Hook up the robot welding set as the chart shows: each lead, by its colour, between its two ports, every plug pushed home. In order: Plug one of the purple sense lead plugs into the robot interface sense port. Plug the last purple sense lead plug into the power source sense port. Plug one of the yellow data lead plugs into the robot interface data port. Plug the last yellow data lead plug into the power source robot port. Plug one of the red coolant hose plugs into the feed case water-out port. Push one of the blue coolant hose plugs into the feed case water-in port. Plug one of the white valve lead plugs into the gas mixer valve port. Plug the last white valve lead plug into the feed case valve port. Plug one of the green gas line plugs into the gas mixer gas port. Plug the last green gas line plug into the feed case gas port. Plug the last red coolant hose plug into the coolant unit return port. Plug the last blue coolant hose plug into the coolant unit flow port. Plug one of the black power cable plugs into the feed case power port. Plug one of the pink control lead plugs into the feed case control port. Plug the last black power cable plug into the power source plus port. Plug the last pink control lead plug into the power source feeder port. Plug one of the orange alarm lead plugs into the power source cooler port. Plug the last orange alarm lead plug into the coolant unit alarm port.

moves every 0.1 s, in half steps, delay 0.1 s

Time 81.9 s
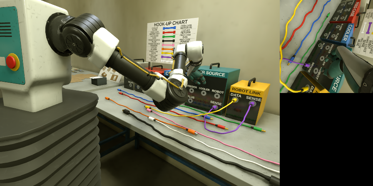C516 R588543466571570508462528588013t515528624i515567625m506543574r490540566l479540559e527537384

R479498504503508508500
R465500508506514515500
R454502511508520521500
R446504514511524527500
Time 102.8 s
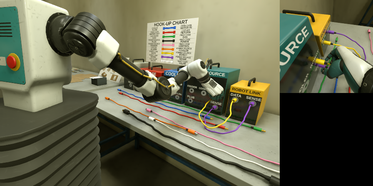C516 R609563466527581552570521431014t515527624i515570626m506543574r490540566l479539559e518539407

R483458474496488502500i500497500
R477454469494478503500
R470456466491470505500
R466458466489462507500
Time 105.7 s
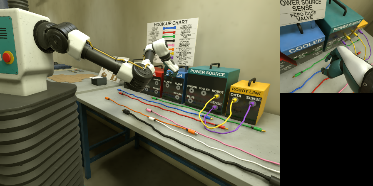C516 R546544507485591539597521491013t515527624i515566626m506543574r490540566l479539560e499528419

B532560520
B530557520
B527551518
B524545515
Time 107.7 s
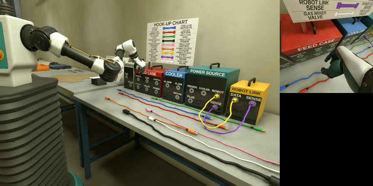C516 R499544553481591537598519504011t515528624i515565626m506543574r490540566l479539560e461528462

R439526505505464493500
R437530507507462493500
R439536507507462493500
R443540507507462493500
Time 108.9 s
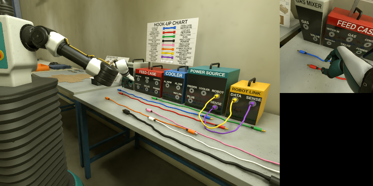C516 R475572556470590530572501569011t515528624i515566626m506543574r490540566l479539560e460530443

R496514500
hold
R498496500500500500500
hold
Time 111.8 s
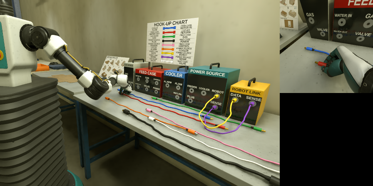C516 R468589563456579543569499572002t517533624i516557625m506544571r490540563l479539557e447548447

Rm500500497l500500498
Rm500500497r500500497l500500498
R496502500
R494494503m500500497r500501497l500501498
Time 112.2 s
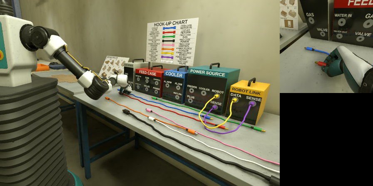C516 R468589563456579543569499572002t517534624i516557626m506544567r490540560l479540554e447548447

R485484508
R467466522498502500500m500500497r500501498l500501498
R445452536498502498500t502528488i505472486r500501498
R423450551496502496500t502522492i504478491m500501498
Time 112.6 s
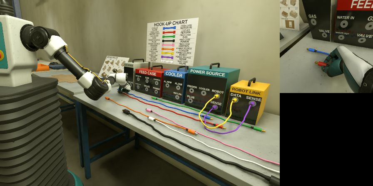C516 R464585565456579543570500572002t516534624i516557626m506544564r490541557l478541552e446549448

R408456560496502496500t501516495i502483494m500501498r499501499l500501499
R397468566496504496500t502518494i504481493r499501499
R396480566496504496500t501517494i503483493r499502499
R394490566495504495500t502517494r500501500
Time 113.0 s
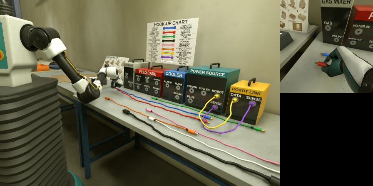C516 R447579577459581542571500570003t515533624i518558626m506545562r490542556l478542551e431560461

R398494562495504495500
R405494557
R418494549498502498500
R439492535498502498500
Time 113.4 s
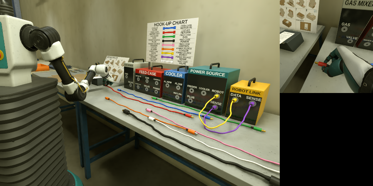C516 R428578589462583540573500569003t515533624i516558626m506545562r490543556l478542551e407566479

R461494522
hold
R494496501
hold
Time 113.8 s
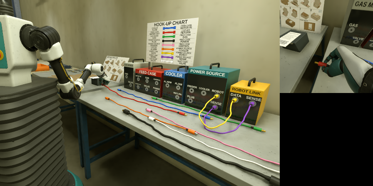C516 R422578593463584540573500568003t515533624i516558626m506545562r490543556l478542551e397566485

hold
hold
R498488498504502502500
R501476494507504507500
R507460491513510512500t504517495i503483494
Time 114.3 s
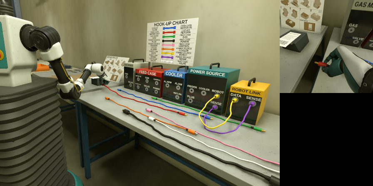C516 R422577593463583540573500568003t515533624i516558626m506545562r490543556l478542551e397566485

R514448486516516516500
R520444480518524518500
R527444475516530516500
R536452470514536514500
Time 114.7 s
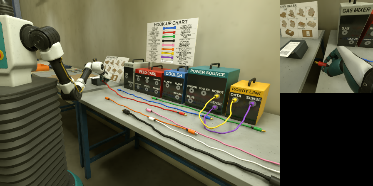C516 R425568591460575552580501560003t516534624i516558626m506545562r490543556l478542551e400567482

R542458467513536512500
R551466464511538511500
R555472462507540509500
R559478461503540506500
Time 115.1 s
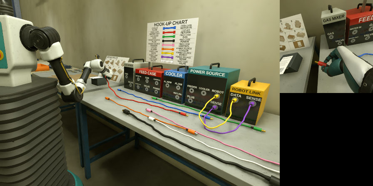C516 R433560586468567567592504540003t517534624i516558626m506545562r490543556l478542551e403568477

R561486461501540506500t502518493i503481492
R563492463499540506500t502517494i503482493
R565498465497542506500i503483493
R566502468495542505500
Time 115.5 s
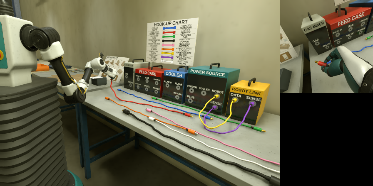C516 R446558579484564575599509514003t517534624i516558626m506545562r490543556l478542551e408568474

R564506471493540505500t502519493i504481492
R565512476491540505500t501517494i503483494
R565518477489540507500t502519493i503481492
R565522481489540509500t502517494i501483493
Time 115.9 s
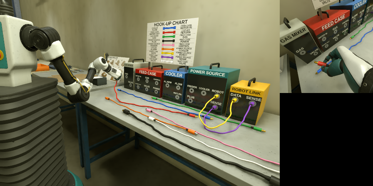C516 R460559573501567574598513487003t517534624i518558626m506545562r490543556l478542551e413566475

R562524485489538509500t503518493i502481492
R561528491487538509500
R561532495487538511500t503517494i500482493
R556536503488538513500t503518494i500481492
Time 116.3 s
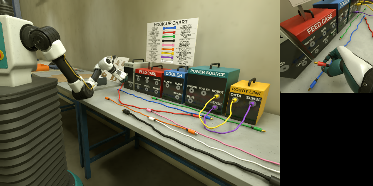C516 R473565570516573567591516461002t517534624i520558626m506545562r490543556l478542551e418562480

R553542508488536513500t504522492i501477490
R548544516488532513500t504525490i502474488
R542542519491528511500t504528487i503471485
R530532518493520507500t505532485i506469483m500500501
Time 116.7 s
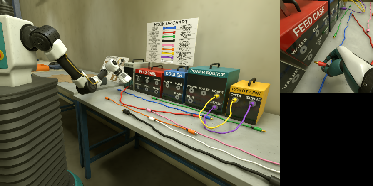C516 R484574572524579556577520440002t517534624i517558626m506545562r490543556l478542551e420556491

R517520512496512504500t506534483i506466481
R507508505
R500500500500502500500t505531485i506469484
Rt504523490i505476489m500501499r500501499
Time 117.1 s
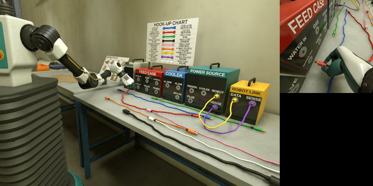C516 R489580575526582551570520432001t517535624i516557626m506545563r490543556l478542551e420551498

Rt503515495i503484494
Rt502515495
hold
R500494500
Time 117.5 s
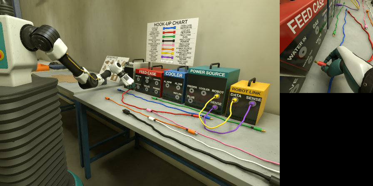C516 R489580575526582551570520432003t518534624i517558626m506546562r490544555l478542550e420551498

R506494503500498502500
R511492507
R516492514498496504500
R518492516498494504500
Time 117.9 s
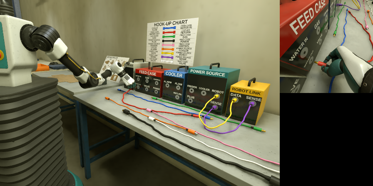C516 R491580575525582551570521432003t517534624i517558626m506546562r490544555l478542550e421550499

R518492516
R513494510
R509494509t504518494i502482493m500499501r500500501
R505494507t504521492i503478491
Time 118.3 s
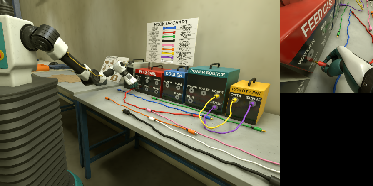C516 R494579578522584550572521434003t517534624i517558626m506546562r490544555l478542550e423546503

Rt504524490i504474488
Rt505528488i506471486
Rt506531486i507468484
Rt506533484i507466481
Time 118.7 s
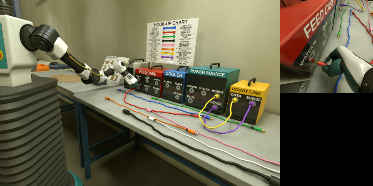C516 R495579579522584550572521434001t516535624i516558626m507545563r490544556l478542550e423545504

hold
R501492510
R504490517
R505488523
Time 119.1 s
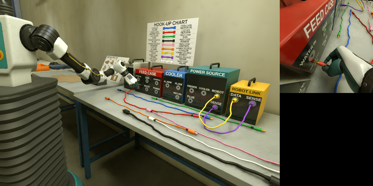C516 R495579579522584550572521433000t516536624i516558626m507545563r490544556l478542550e423544504

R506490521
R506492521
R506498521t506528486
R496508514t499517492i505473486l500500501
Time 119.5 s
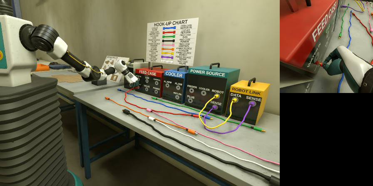C516 R497577582523583550572520433000t519546620i517553624m507545563r490544556l478542550e423540508

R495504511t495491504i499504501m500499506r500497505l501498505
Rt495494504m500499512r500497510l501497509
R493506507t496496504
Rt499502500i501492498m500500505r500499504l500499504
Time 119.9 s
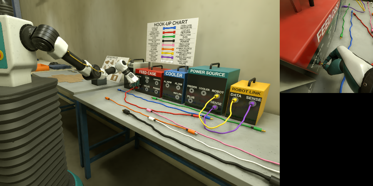C516 R497577583523583550572520433000t516542623i516557625m507543569r490541561l479540555e423539509

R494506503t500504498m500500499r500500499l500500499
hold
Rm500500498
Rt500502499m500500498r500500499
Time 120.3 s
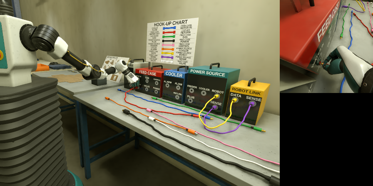C516 R498577583523583550572520433000t516542623i516556626m507543572r490540564l478539558e423539509

R494504503t500501500i501496499m500500499
R496498502t500500501i500499500m500500501r500500501
R498496500t500498500i500502500r500500501
R498496498t500496500i499504500
R495500495500500500500t500491500i499508499l500500501
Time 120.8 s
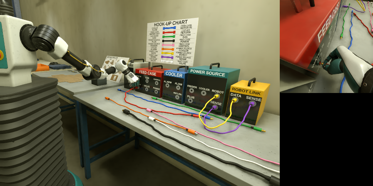C516 R497577583522583550572521434000t516542623i516558626m507544572r490540564l478539558e423539509

R487504488502502498500t500490501i499509500m500500501r500500501
R478508481502504498500t499492501i499508500l500500501
R473510473504506496500t500495501i500503500r500500501l501500501
R473510475504504496500i500499500m500500501r500500501
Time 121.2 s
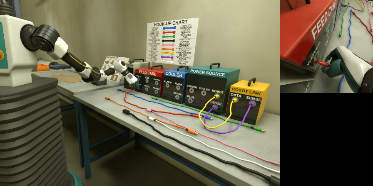C516 R495578581524583551571521433009t515531624i515567625m507544573r490540565l478539559e423542507

R478514479504504496500t500498500i500498500
R487510488
R493506493
hold
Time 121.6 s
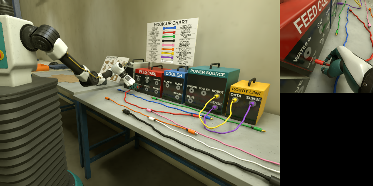C516 R492581578527581552570521431010t515529624i515565625m507544574r490540566l479539559e421548502

hold
Rt500504500i500495500
hold
Rt500504500i501495500
Rt500504500i501495500
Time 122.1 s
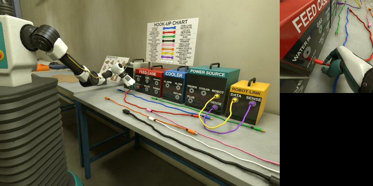C516 R492581578526581552570521432006t515532624i515562625m507544574r490540566l479539559e421548501

Rt500504500i501495500
Rt499504500i500495500
Rt500504500i500498500
Rt500504500i500500499
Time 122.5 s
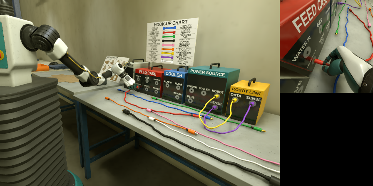C516 R492582578526581552570521432000t515536624i516557626m507544574r490540566l479539559e421548501

Rt501503499i501495498
Rt501512496i502485495m500500498r500500498l500500499
Rt502515493i503481493m500500497r500500497l500500497
Rm500500497
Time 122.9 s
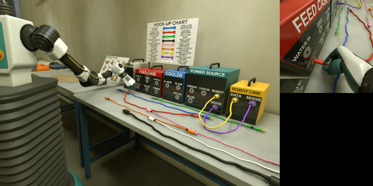C516 R492582578526581552570521432000t515538624i516556625m507544574r490540565l479539559e421548501

Rt501516494i503482493m500500497r500500497l501500497
Ri503482493m500500497r500500497
Rt502518493i504482492m500500497l501501498
Ri504481492m500500497r500500497l500500498
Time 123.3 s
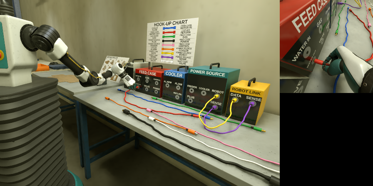C516 R492582578526581552570521431000t515538624i516554625m507544570r490540561l479539555e421548501

Rt502520492i504480491m500500497l500500498
Ri504479491m500500497r500501497l500500498
R500494504t502521491i504479490m500500497l500501498
R503494508t502522491i504478490m500500497
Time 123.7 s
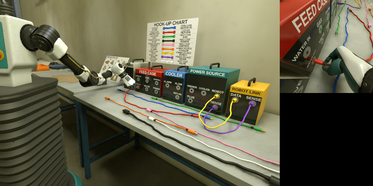C516 R492582578526581552570521431000t515538624i516554625m507544566r491541558l479540553e421548501

R508492515t503524490i505476488m500501498r499501499l500501499
R514492520t503527488i505473486r499501499l500501499
R516492522t504529486i506470483
R512494520t506530484i507467481r500501499
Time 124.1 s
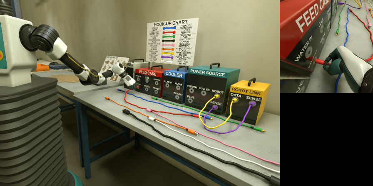C516 R493582579526582551569521431000t513542623i516554625m507545563r490542557l478541551e421546503

R510492517i507467480l500501500
R509488513r500501499
hold
R511488513
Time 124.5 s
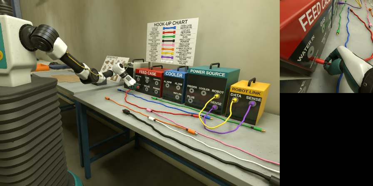C516 R493582580526582551569521431000t513544622i516553625m507545563r490543556l478542551e421545505

hold
hold
R505488509
R502488502
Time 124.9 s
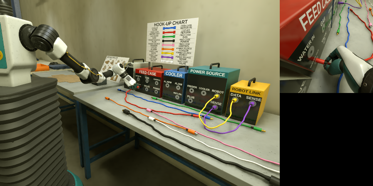C516 R493583580526582551569521431000t513544621i517553625m507545563r490543556l478542551e421544505

R498488498
R495488491
R491488489
R489490487
